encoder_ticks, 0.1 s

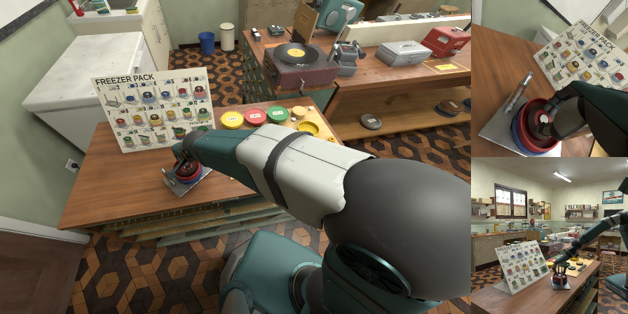R joints -75 14 112 16 7, 186 528 895, -7 3 -100, 37 93 0, 26, tips 15 26 125, 21 67 125, 4 67 125. Torso joints 481. Base. Head 30 56. Camera 2 208 1421, 49 28 -83, 49 -87 0
1200,2212,3326,2233,2133,26,15,26,125,21,67,125,4,67,125,481,0,0,2048,2386,2684

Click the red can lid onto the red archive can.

1201,2194,3311,2266,2132,25,16,27,124,21,67,125,4,68,125,481,0,0,2048,2385,2684
